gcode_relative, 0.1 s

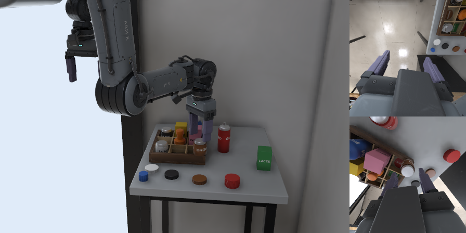R 405 -362 107, 0 0 -100, -63 -78 0, 58. L 320 -21 288, 0 0 -100, 0 -100 0, 94. Base. Camera -601 -572 555, 90 26 -35, 28 -96 0

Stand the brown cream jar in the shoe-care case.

T1 G91 G1 X0.6 Y-0.8 Z-7.1 A0.1 B-0.2 C0.3 S58.3
